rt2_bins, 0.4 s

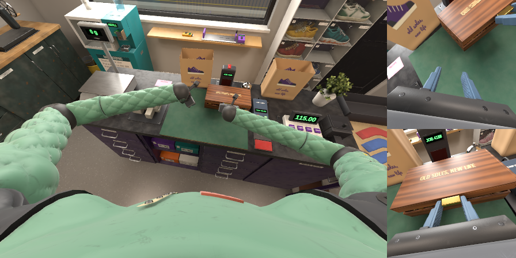R 756 -227 965, 79 -16 -59, -20 -98 0, 44. L 747 12 1026, 52 -24 -82, -80 -48 -37, 48. Base. Head 0 58. Camera 133 -2 1681, 52 0 -85, 0 -100 0

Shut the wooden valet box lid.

0 127 128 122 128 125 128 159 128 128 128 128 128 128 143 128 128 128 128 128
